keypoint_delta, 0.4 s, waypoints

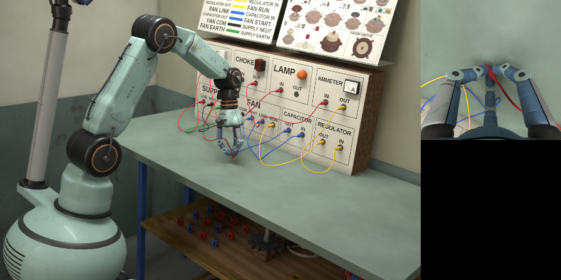R 115 588 1547, 13 97 -20, -55 24 80, 7, tips 0 -13 145, 10 5 146, -10 4 146. Base. Camera 630, 2 34 94, 100 -7 0

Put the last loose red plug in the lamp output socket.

R508453524538482483540486463t500507496i484494491m517495490 B500500500
